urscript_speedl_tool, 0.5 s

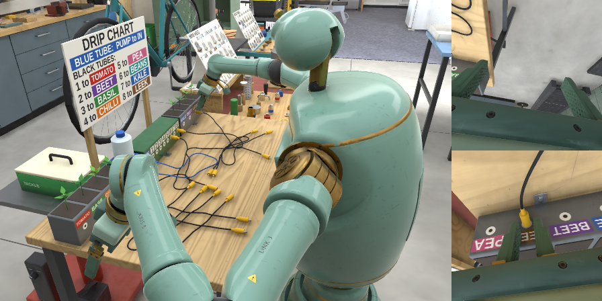R -123 617 1495, -39 91 11, -28 0 -96, 21. L -242 526 540, -40 90 14, -31 1 -95, 110. Base. Camera 692, -1 49 87, 100 2 0

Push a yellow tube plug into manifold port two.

speedl(in_tool([0.065, 0.182, -0.067, -0.28, 0.04, -0.66]), a=5) # right
rq_move(186) # right
speedl(in_tool([0.000, 0.000, 0.000, 0.00, 0.00, 0.00]), a=5) # left
rq_move(0) # left
set_base([0.000, 0.000, 0.000])
